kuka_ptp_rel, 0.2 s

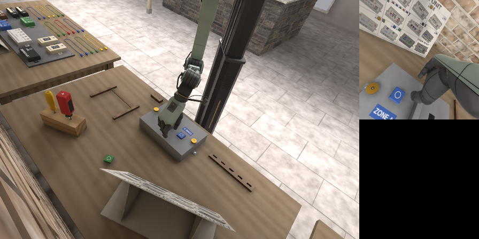R joints -78 14 104 -15 -90 26, 222 533 108, -7 -7 -100, 66 75 -10, 29, tips 20 23 149, 20 89 150, 8 52 89, -14 49 79. Torso joints 731. Base. Camera 317 1163 835, -13 -69 -71, -99 2 17

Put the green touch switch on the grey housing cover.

PTP_REL {A1 5.26, A2 2.87, A3 -4.70, A4 4.21, A5 4.90, A6 -7.15}
GRIP(29.1)
